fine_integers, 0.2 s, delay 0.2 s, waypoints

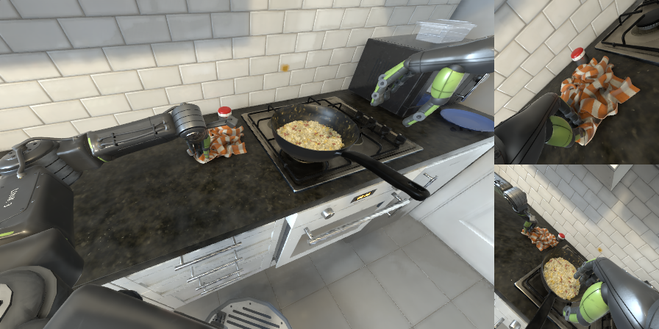R 492 -178 1186, 13 13 -98, 68 71 18, 55, tips 15 12 124, 21 81 125, 4 82 125, -12 82 121, -27 84 109. L 514 280 947, 2 1 -100, -88 -47 -3, 0, tips 15 -36 125, 21 -51 126, 2 -51 126, -12 -47 122, -28 -50 110. Base. Head 15 45. Camera 101 21 1355, 68 18 -71, 26 -97 0
49223,-17792,118569,11450,28311,2594,5454,1522,1207,12441,2080,8144,12539,404,8178,12514,-1211,8204,12117,-2732,8382,10892,51393,28028,94671,-26785,16010,-257,0,1534,-3638,12544,2143,-5105,12589,245,-5053,12554,-1230,-4736,12231,-2765,-4951,10960,0,0,0,2615,7851

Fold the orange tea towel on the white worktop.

49172,-17798,118499,11271,28352,2532,5464,1533,1183,12440,2154,8179,12532,410,8141,12521,-1208,8222,12118,-2726,8399,10888,49815,28124,97671,-26349,16383,-341,0,1938,-7516,10582,1843,-2860,11505,469,-3998,11980,-1213,-4655,12196,-2756,-4947,10960,-10,-8,2,2579,7851
